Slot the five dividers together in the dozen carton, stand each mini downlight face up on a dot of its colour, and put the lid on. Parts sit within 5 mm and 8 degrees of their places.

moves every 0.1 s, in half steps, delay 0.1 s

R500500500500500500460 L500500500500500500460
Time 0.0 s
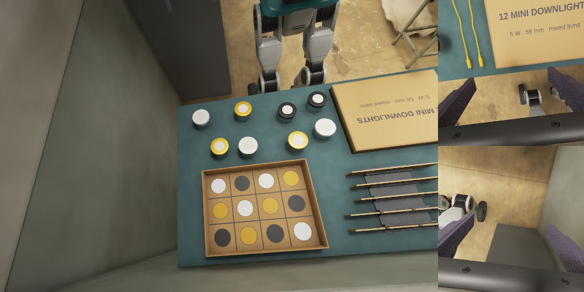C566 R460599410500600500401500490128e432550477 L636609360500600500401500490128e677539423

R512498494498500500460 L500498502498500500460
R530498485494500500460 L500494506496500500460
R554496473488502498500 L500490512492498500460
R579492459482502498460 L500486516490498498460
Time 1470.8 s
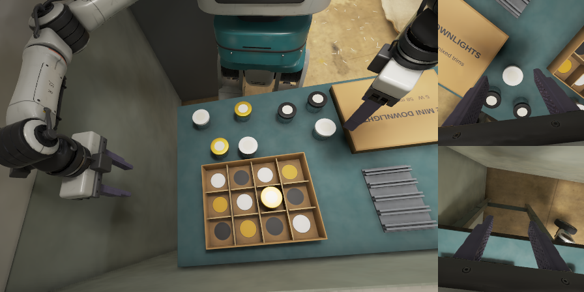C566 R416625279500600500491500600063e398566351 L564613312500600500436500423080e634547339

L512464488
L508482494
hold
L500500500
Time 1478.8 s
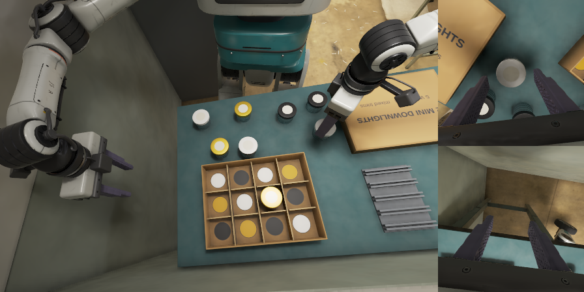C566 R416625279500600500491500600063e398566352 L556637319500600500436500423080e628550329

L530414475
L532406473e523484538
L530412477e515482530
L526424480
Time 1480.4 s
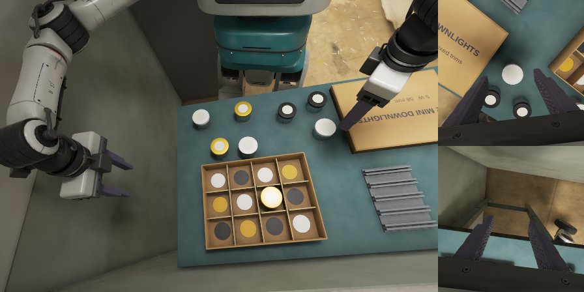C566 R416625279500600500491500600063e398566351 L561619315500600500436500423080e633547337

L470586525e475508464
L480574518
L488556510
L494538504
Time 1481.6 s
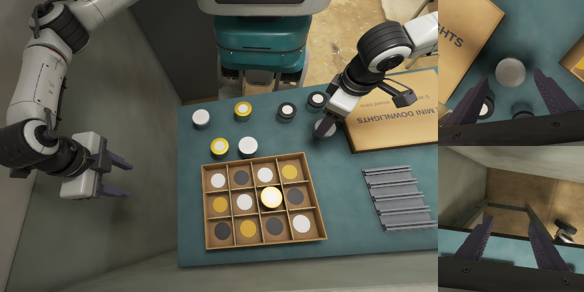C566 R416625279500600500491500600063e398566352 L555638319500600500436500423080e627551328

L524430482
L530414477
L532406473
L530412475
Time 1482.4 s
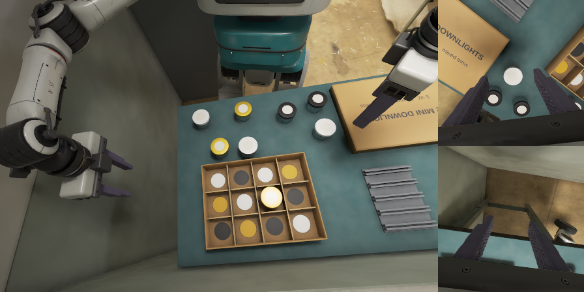C566 R416625279500600500491500600063e398566352 L566607311499600500436500423080e635547340

hold
L500500500
hold
L500504500
L494516504
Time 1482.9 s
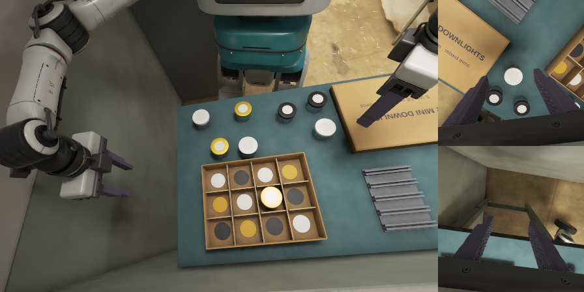C566 R416625279500600500491500600063e398566352 L566606310500600500436500423080e635546340

L486532510
L478552518
L470570525
L466584529e482504472
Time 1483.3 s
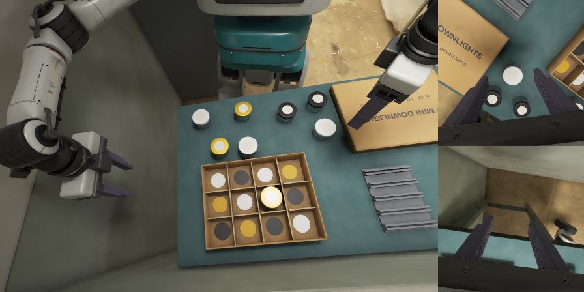C566 R416625279500600500491500600063e398566352 L564613312500600500436500423080e634547338

L467592531e475504466
L470586525
L478574518
L488556510
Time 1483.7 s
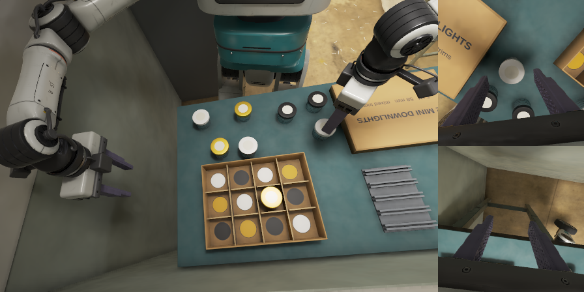C566 R416625279500600500491500600063e398566352 L557632318501600500436500423080e629548331

L494538506
L498518500
L500506500
L500500500
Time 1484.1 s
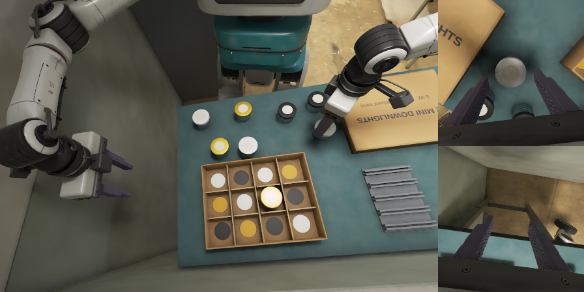C566 R416625279500600500491500600063e398566351 L555641320500600500436500423080e626551327

hold
L502496498
L506484496
L510468492
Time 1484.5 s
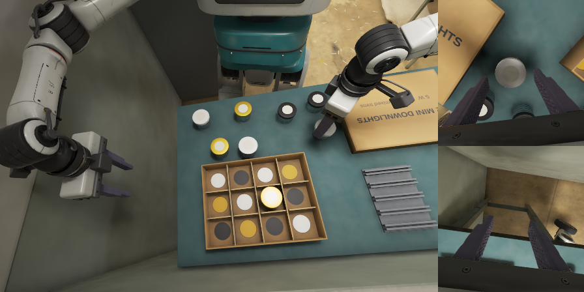C566 R416625279500600500491500600063e398566351 L555640320500600500436500423080e627551327

L518448486
L524430480e521482534
L528414476
L532406473
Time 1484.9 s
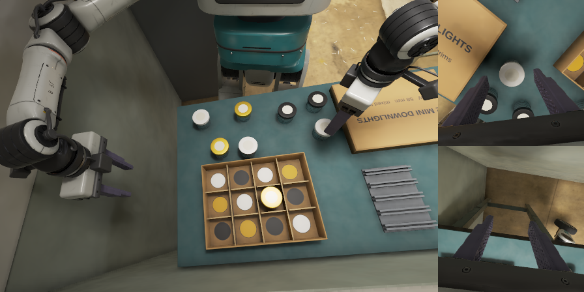C566 R416625279500600500491500600063e398566351 L559627316500600500436500423080e631549333

L530412475
L526426480
L518446486
L512464490
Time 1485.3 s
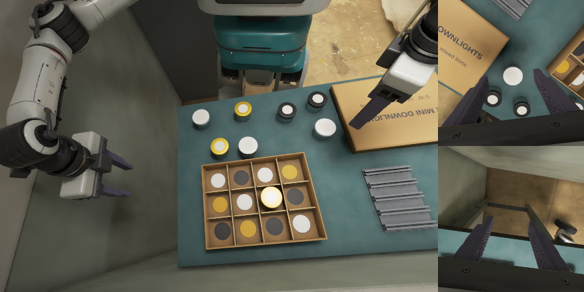C566 R416625279500600500491500600063e398566352 L565609311499600500436499423080e635548340

L506482494
hold
hold
L494516504
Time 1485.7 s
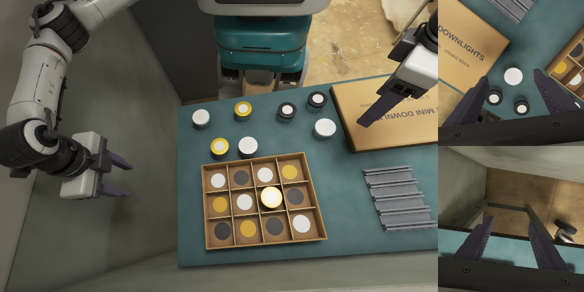C566 R416625279500600500491500600063e398566352 L566606310500600500436500423080e635547340

L486532512e494496494
L478552518e490498488
L470570525e488502480
L466586529
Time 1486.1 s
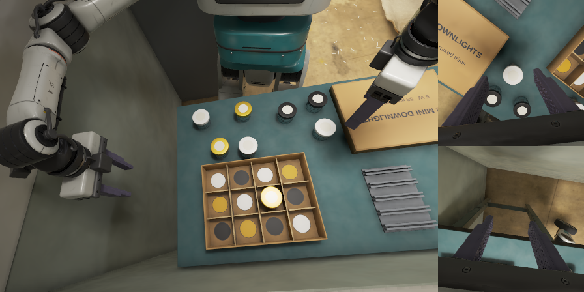C566 R416625279500600500491500600063e398566351 L563614313500600500436500423080e634546339

L466592529
L472586524
L478574518
L486556510
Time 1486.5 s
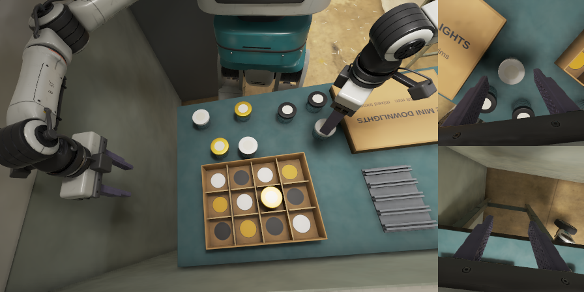C566 R416625279500600500491500600063e398566352 L556634319501600500436500423080e629549331

L494538504e486508486
L498520502e496500496
hold
hold
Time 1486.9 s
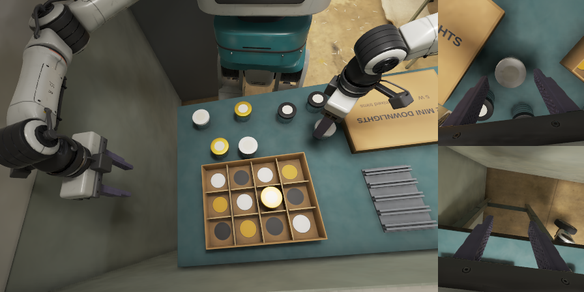C566 R416625279500600500491500600063e398566352 L555641320500600500436500423080e626551327

hold
L506484496
L512466490
L518446484
L524430480
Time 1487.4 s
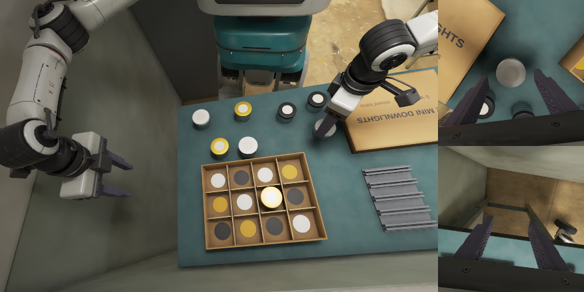C566 R416625279500600500491500600063e398566351 L556637319500600500436500423080e628550329

L528414476
L532406473
L530412475e510482526
L526426480
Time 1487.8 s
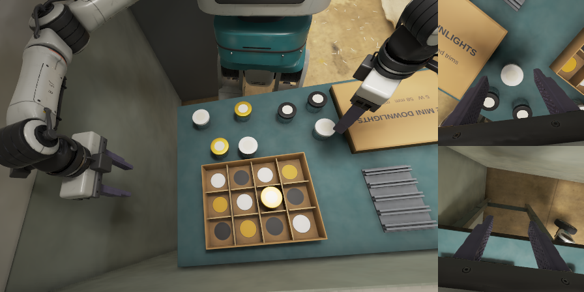C566 R416625279500600500491500600063e398566351 L562619314499600500436499423080e634549337

L518446486
L512464490500500498500
L506482494
hold
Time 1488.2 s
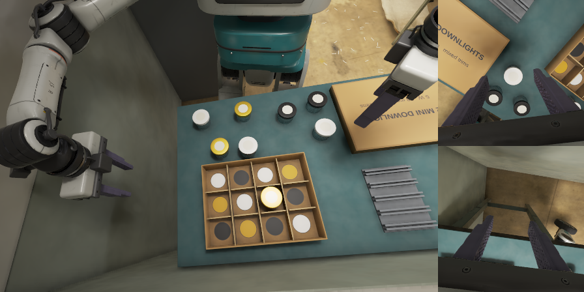C566 R416625279500600500491500600063e398566352 L566606311500600500436500423080e635546340

L500500500
hold
L500502500
L494516504
L486532512
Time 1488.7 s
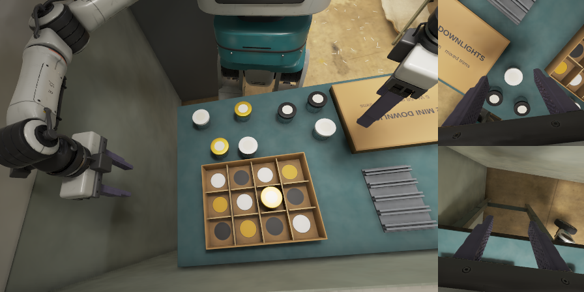C566 R416625279500600500491500600063e398566352 L566606310500600500436500423080e635546340

L478552518
L470570525e488502480
L466586529e482502472
L464592529e475510462
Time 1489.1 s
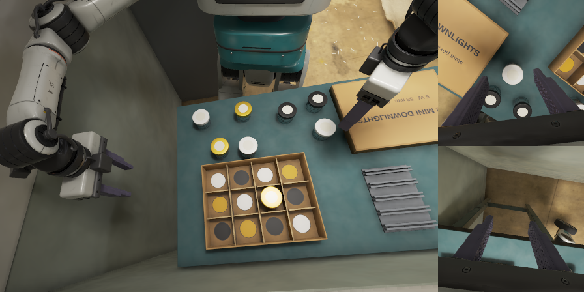C566 R416625279500600500491500600063e398566352 L561619315501600500436500423080e633547337

L470586525e475512462
L480574518e475514468
L488556510e486514478
L494538504
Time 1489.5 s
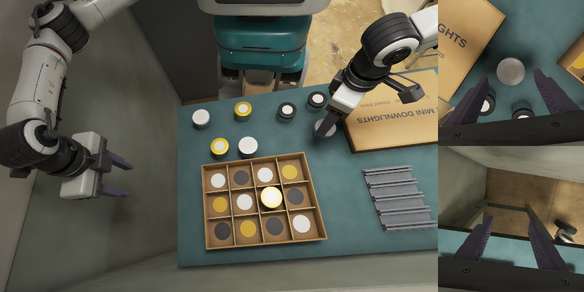C566 R416625279500600500491500600063e398566351 L555637320501600500436501423080e627549329

L498520502
hold
hold
hold
hold
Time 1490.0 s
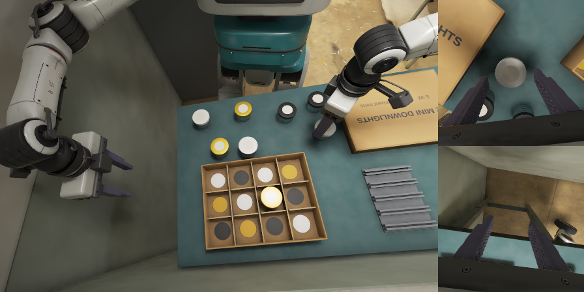C566 R416625279500600500491500600063e398566352 L555641320500600500436500423080e626550327

L506484494
L512466490
L518448486
L524430482
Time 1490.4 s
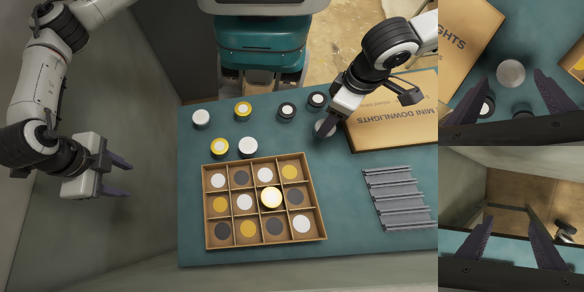C566 R416625279500600500491500600063e398566352 L557636318500600500436500423080e628550329

L528414476
L530406473e521484536
L530412475e515482530
L526424480
